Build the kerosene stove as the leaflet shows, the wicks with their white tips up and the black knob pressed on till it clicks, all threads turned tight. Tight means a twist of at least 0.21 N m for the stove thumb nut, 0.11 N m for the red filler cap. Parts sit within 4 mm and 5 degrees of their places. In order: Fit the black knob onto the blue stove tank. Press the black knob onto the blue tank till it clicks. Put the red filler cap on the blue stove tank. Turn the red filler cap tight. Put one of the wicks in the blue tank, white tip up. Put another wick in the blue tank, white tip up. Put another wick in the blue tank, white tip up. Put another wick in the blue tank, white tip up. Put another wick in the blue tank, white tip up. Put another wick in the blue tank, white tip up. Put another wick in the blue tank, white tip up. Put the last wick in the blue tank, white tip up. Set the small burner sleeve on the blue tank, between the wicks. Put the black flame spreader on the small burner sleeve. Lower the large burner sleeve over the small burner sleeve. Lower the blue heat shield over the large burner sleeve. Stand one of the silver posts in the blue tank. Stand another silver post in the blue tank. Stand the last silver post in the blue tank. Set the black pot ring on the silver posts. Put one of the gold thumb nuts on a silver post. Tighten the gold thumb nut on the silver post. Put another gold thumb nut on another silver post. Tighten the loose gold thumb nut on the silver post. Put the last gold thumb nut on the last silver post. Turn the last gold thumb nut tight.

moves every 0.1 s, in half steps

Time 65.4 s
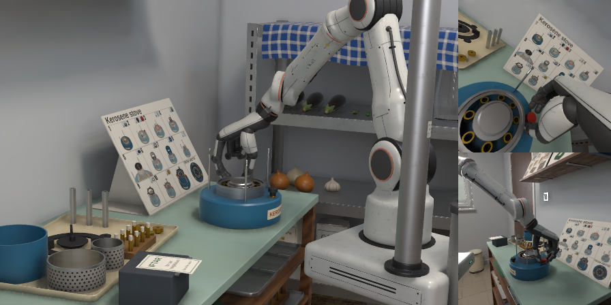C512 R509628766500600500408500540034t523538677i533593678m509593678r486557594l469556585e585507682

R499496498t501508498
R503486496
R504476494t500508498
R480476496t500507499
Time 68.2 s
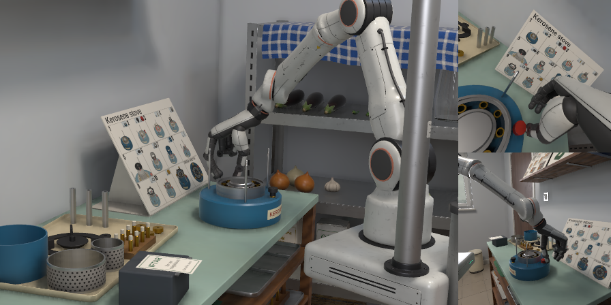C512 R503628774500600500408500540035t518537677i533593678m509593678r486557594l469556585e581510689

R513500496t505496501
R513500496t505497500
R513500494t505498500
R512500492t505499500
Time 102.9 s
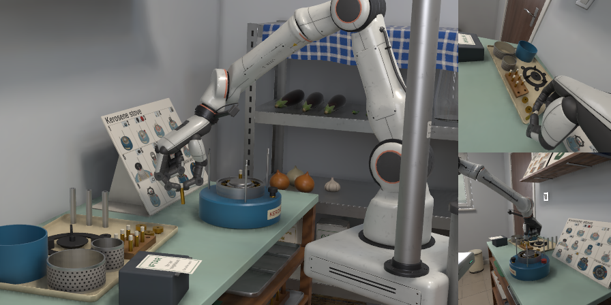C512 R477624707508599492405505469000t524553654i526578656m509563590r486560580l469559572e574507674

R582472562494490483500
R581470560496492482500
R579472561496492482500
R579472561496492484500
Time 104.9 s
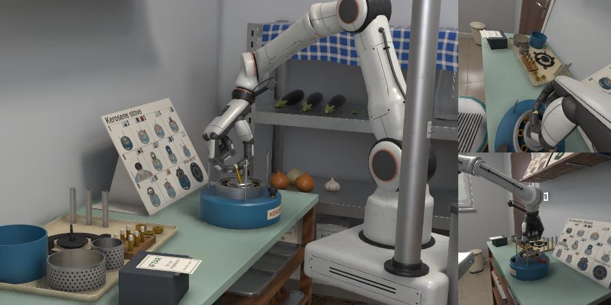C512 R510618732528595489411521460000t524553654i526578656m509563590r486560580l469559572e578509683

R503508501
R502508499
R500508500
R500506500501500502500
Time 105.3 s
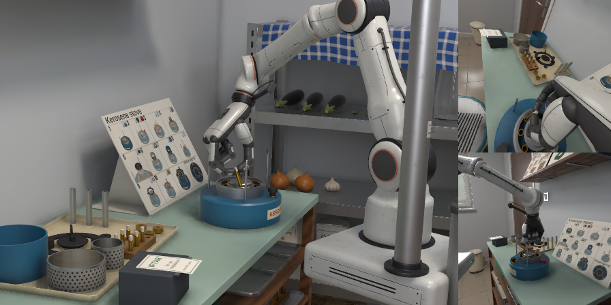C512 R509620732528595488411521460000t524553654i526578656m509563590r486560580l469559572e578509684

R500504500503500505500
R504502498503500510500
R508500498504500518500
R513500498507502523500
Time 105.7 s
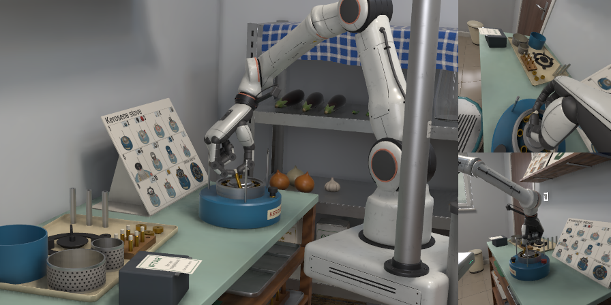C512 R509621732521597490409515460000t524553654i526578656m509563590r486560580l469559572e580508682

R516500496509502527500
R515502495509500527500
R516504496507500528500
R514508497505502524500
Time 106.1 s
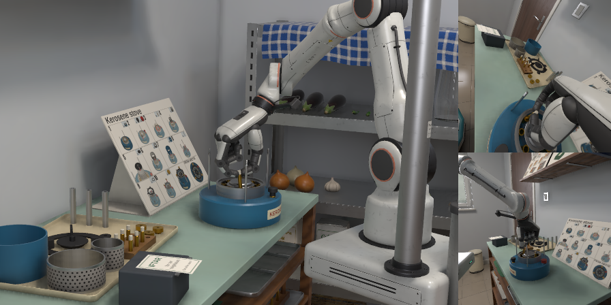C512 R511622732500600496408499461000t524553654i526578656m509563590r486560580l469559572e587505677

R508510498504502513500
R502510499502500504500
R500510500
R502510499
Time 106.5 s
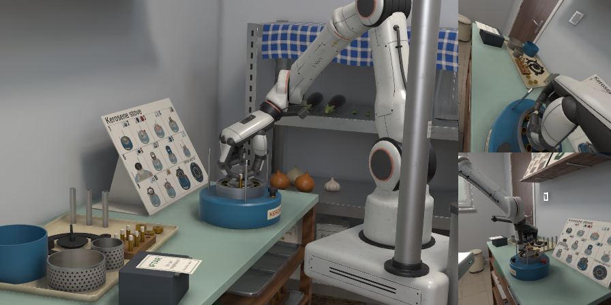C512 R512624732494600498408494462000t524553654i526578656m509563590r486560580l469559572e588505676

R502506499
hold
hold
Rt502507497i501495498m500501499r500501499
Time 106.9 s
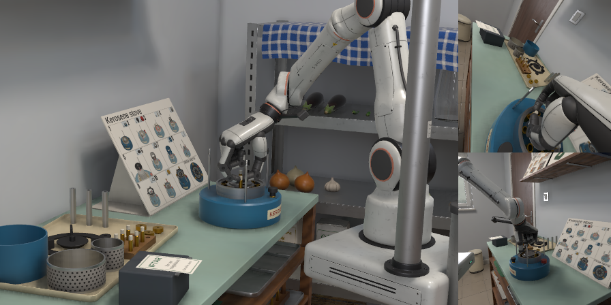C512 R512625732494600498408494462000t524553654i526578656m509563590r486560580l469559572e587505677

R502500499t501503499i500497499
Rt500499500i500500499m500499500r500499500
Ri500501500m500499501r500499500
Rt500498500i500502500
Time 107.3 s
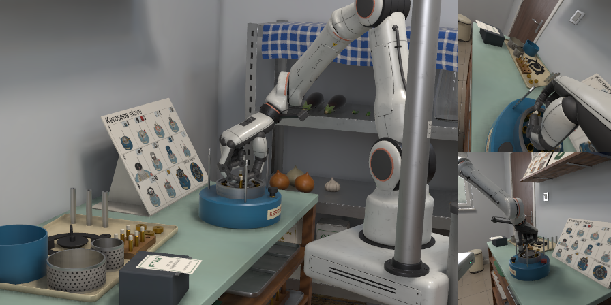C512 R512625732494600498408494462000t525551654i526579656m510563590r486560580l469559572e587505677

Rt500498500i500502500
Rt500497500i500503500
Rt500496500i499505500m500499506r500500505l500499502
Rt500498500i499505500m500499508r500499505l501497507
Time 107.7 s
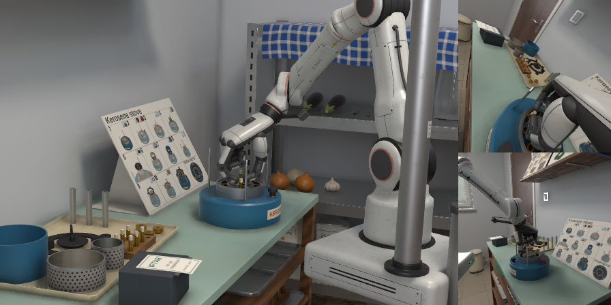C512 R512625732494600498408494462003t524548654i526583656m509563592r486559581l469559573e587505677

Rm499500509r500498510l501498505
Rm499500508l501498508
Rm500500507r500499507
Rr500500503l501499505
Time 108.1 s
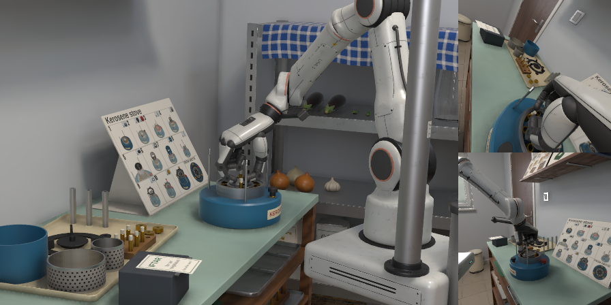C512 R512625732494600498408494462006t524547654i525587656m509562603r486557591l470556582e587505677

Rt500499501r500500503
hold
Rl500500501
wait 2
R502482499
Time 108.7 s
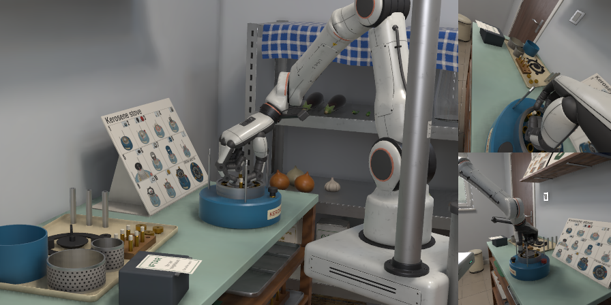C512 R512625732494600498408494462007t524546655i525587656m509562605r486557594l470555585e587505677

R498464496
R488462488
R472470476
R450486458500498500500
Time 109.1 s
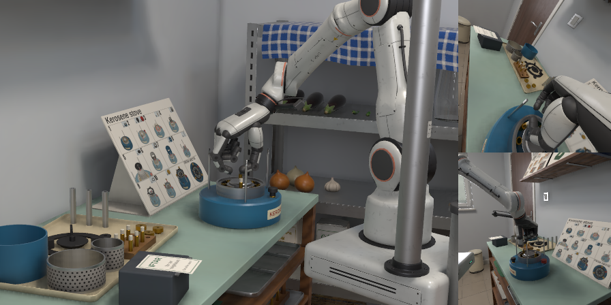C512 R507618728494600498408494462007t524546655i525587656m509562605r486557594l470555585e589504673

R431500443500496500500
R422510434
R416512430499498503500
R415512428499496503500
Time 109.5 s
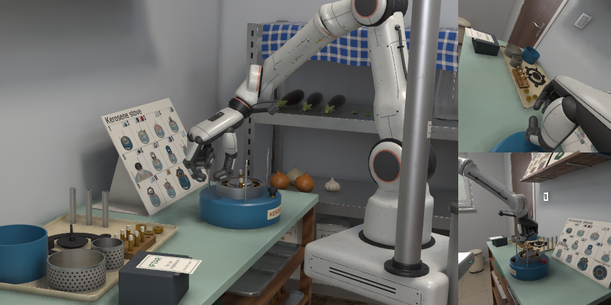C512 R489620714496600498409495459007t524546655i525587656m509562605r486557594l470555585e585504671

R416512430499496503500
R413512429
R416514430500498504500
R416512430500496504500
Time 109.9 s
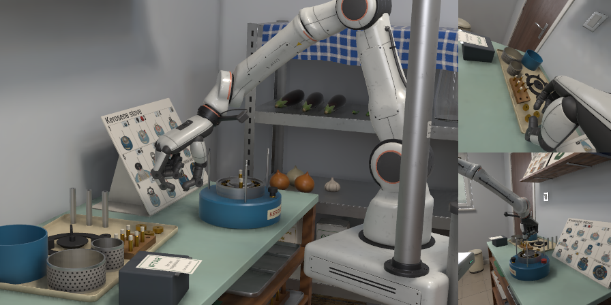C512 R470624698496600498410495457007t524546655i525587656m509562605r486557594l470555585e576506672

R415512428
R417514432499498503500
R419518431499496503500
R430526441
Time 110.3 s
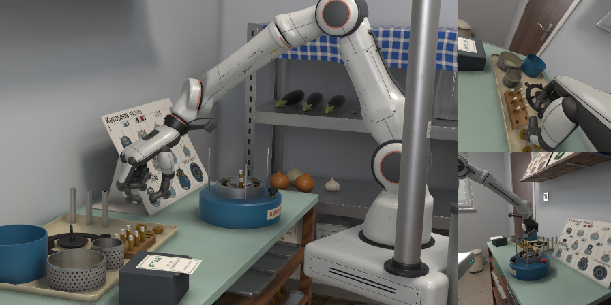C512 R452628683497600498411496454007t524546655i525587656m509562605r486557594l470555585e564510671

R443534452
R465536470498500505500
R485530487
R496516497
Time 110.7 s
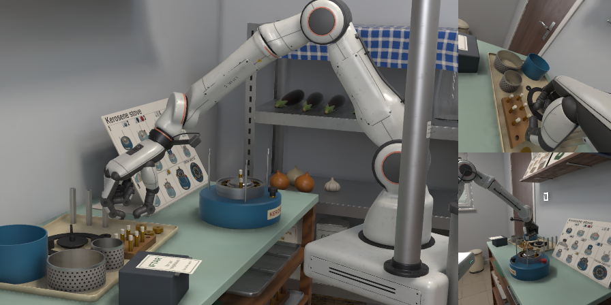C512 R445635678496600497411495454007t524546655i525587656m509562605r486557594l470555585e556514671

hold
hold
hold
hold
hold
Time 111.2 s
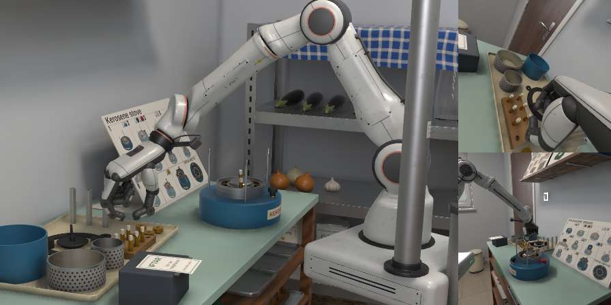C512 R445635678495600497411494454007t524546655i525587656m509562605r486557594l470555585e556515671

hold
R503498501
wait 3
R501512497
R499526494501498502500
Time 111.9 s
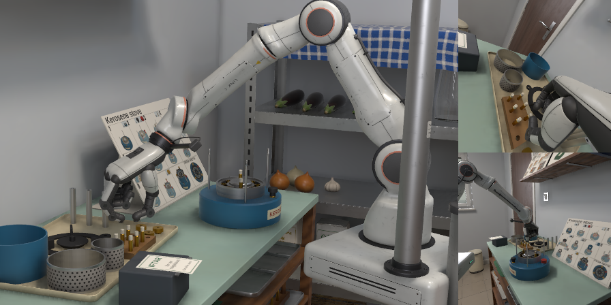C512 R444637677495600497411494454007t524546655i525587656m509562605r486557594l470555585e555515671

R499530494
R501524497500500500500
R503514501
hold
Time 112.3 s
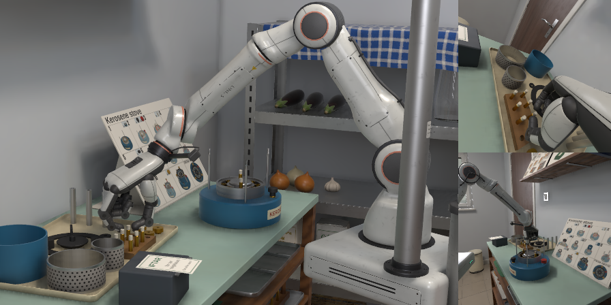C512 R444642677495600497412494454007t524546655i525587656m509562605r486557594l470555585e552517672

hold
hold
R503500501t500505500i500495501
hold
R502500499t500505500i501495500
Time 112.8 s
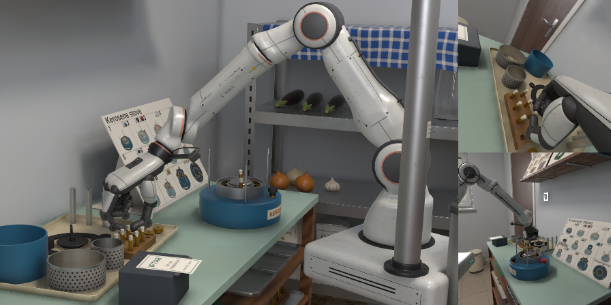C512 R444643677495600497412494454000t524551655i525583657m509562605r486557594l470555585e552517672

Rt500503500i501494500
Rt500503500i501494500
Rt500499499i500499499
R503498501t500502498i500498498m499500500r500500499l500500499
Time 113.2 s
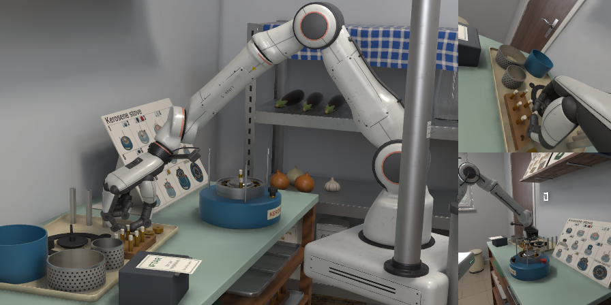C512 R444643677494600497412494454000t524551655i526579657m509562605r486557594l470555585e552517672

Rt501505497i501496497m500500496r500500496l501501497
Rt501507497i501494497l501501496
Rm500500495r500500496l501501496
Rt501507498i501493497m500500495r500500496l501501496
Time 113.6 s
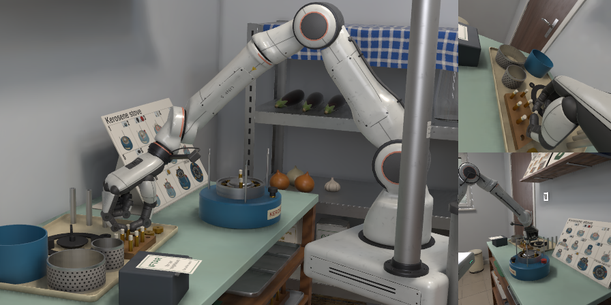C512 R444643677495600497412494454000t524553654i526578656m509562600r486557589l470556580e552517672

Rt501507497r500500496
R502494499m500500496r500501496l500501497
R502480499m500500496r500501496l500501497
R505464502
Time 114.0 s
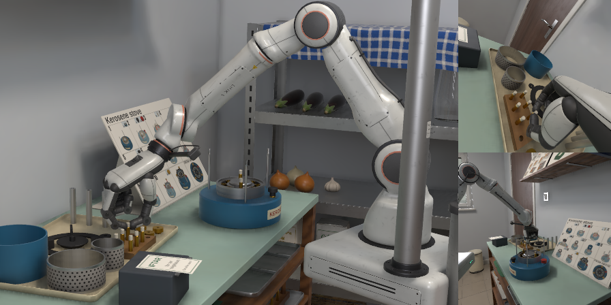C512 R444640677494600497412494454000t524553654i526578657m509562594r486558584l470558576e553517672

R515456513499496498500m500500496r499501496l500501497
R529456528500492496500
R546460547498488492500m500501497r499501497l500501498
R562464561499484489500
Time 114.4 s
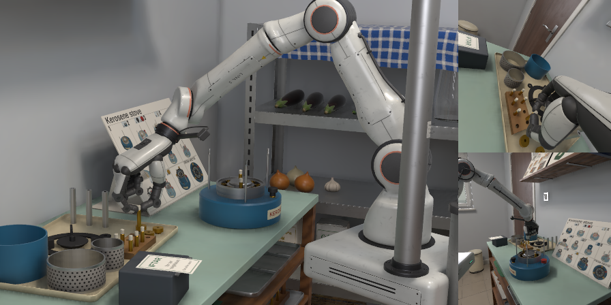C512 R452631684498600497415497447000t525553654i526578657m509563590r486559581l469559573e558513673

R571470570498482487500m500501498r500502498l500501499
R571470572499480485500
R573470575498478483500
R572472574500478482500
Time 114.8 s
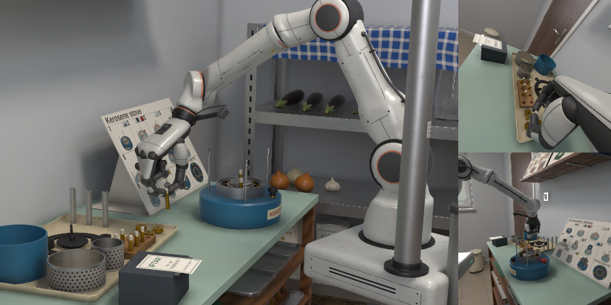C512 R467625700507600497424504435000t525553654i526578657m509564589r486560579l469560572e563513678

R574472573500478482500
R573472571500478482500
R572472574502478481500
R572472574505480482500
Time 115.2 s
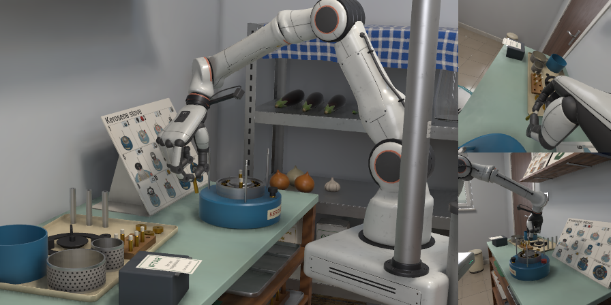C512 R483619716518598500436512424000t524553654i526578657m509564589r486560579l469560572e564514684

R572472569503480483500
R571474567503482483500
R562484563503486487500
R553494552504488489500
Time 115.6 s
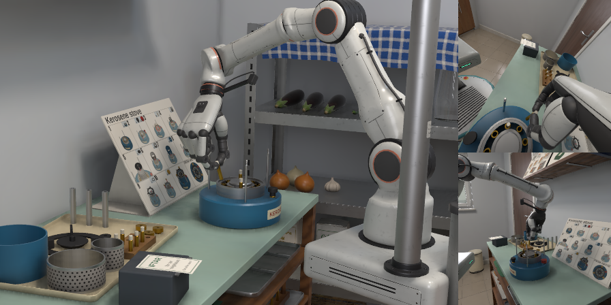C512 R498614731525597505447518417000t524553654i526578657m509564589r486560579l469560572e566515688

R536506531502492490500
R518516513
R507514505
R503504501501498497500
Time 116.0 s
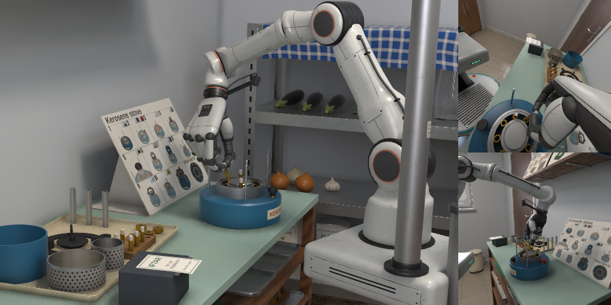C512 R502617734529596506450521416000t524553654i526578657m509564589r486560579l469560572e565517691

hold
hold
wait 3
R502500499
hold
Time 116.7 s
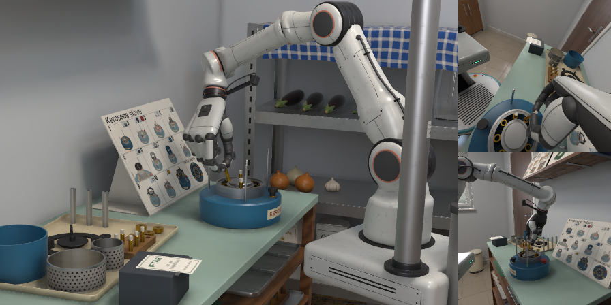C512 R501617734529595507450521416000t524553654i526578657m509564589r486560579l469560572e565517691

hold
hold
R502500499
R503504501
R503510501501500502500
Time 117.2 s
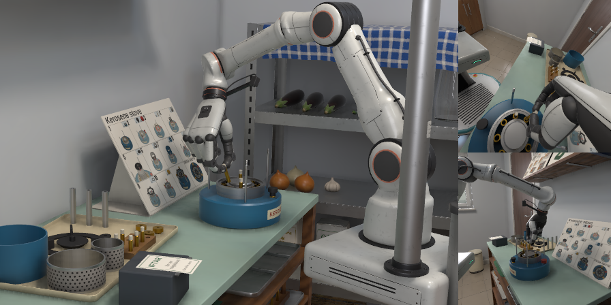C512 R501618734529595507450521416000t524553654i526578657m509564589r486560579l469560572e564517691

R503510501
R502508499
R502506499
R501506497
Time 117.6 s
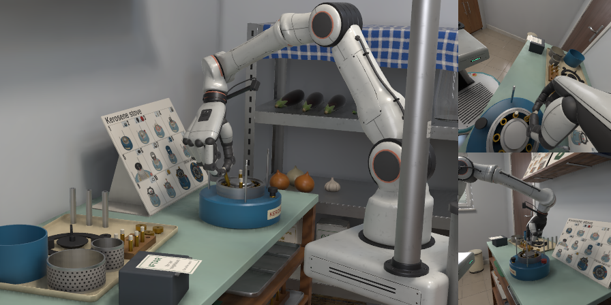C512 R501620734529596507450521416000t524553654i526578657m509564589r486560579l469560572e564517692

R502504499499500503500
R502502499497502508500
R505500502495502516500
R511498504494500523500
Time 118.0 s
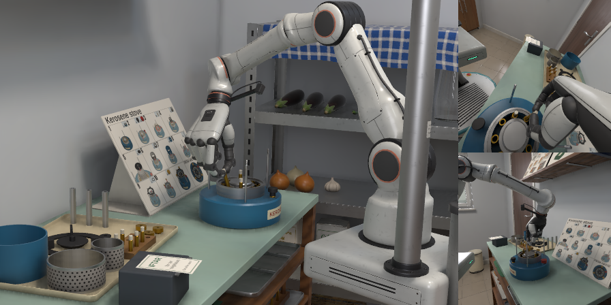C512 R501621734521598504448515416000t525553654i526578657m509564589r486560579l469560572e566516692

R515500504491500527500
R516500505491502527500
R514504506491502527500
R513506505490502525500
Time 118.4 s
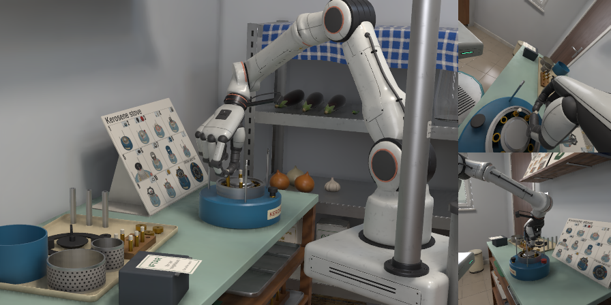C512 R503622735501600497446498416000t525553654i526578657m509564589r486560579l469560572e572514692

R510508502495500516500
R504510500498500505500
R502510499
R502510499
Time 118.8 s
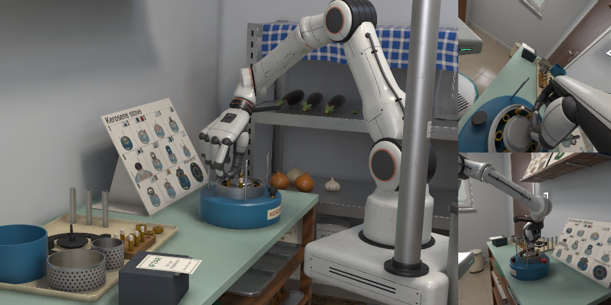C512 R504624735496600495446494416000t525553654i526578657m509564589r486560579l469560572e573515694

R502508499
hold
hold
hold
Rt501504499i501496498
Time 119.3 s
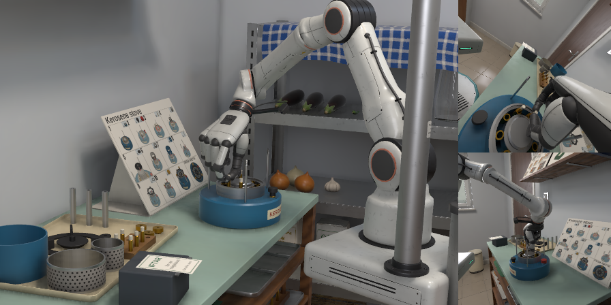C512 R504625735496600495446494416000t525553654i526578657m509564589r486560579l469560572e573515694

Rt500501500i500499500
R502500499t500499500i500501500
Rt500498500i500502500
Rt500498499i500502499
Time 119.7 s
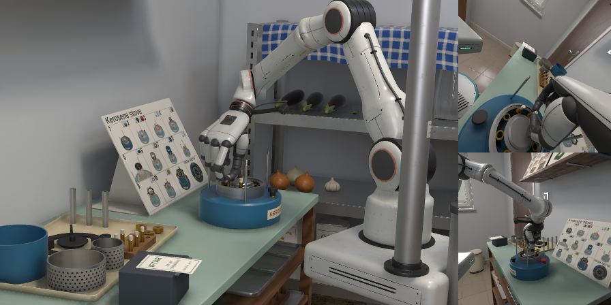C512 R504626735496600495446494416000t524551655i526580657m509564589r486560579l469560572e572515694

Rt500497499i499502499
Rt500495500i499506500m500499505r500498503l500499502
Rt500497500m500498510r500497509l501497507
Rm500499512r500499507l501498505
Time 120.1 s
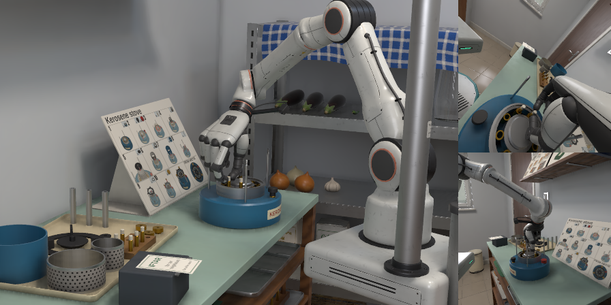C512 R504626735496600495446494416006t524547654i525586657m509562596r486558585l469557577e572515694

Rm499500509r500499504l501498507
Rt500500501m500500503r500500503l500500504
Rm500500503l500500502
Rm500500503r500500503l501500502
